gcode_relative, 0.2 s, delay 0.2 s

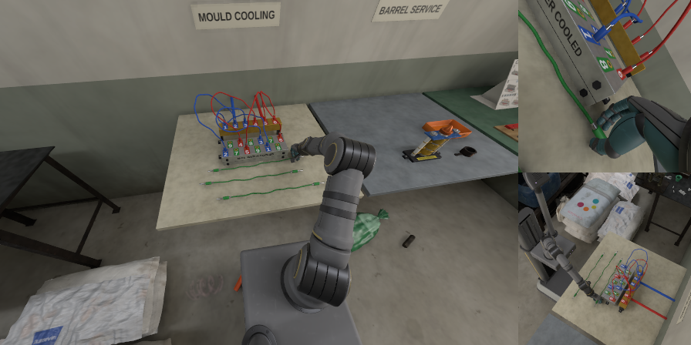R 610 -139 13, 7 -16 -98, 99 17 5, 22, tips 13 22 104, 20 56 105, 6 57 105. Base. Head -9 52. Camera 12 147 675, 62 -9 -78, -15 -99 0

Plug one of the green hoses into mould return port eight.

G91 G1 X0.0 Y0.0 Z0.0 A0.0 B0.0 C0.0 S0.0
M100 (thumb) 0.5 4.7 -2.4
M100 (index) -0.6 -3.5 -0.7
M100 (middle) 0.3 -3.3 -0.8
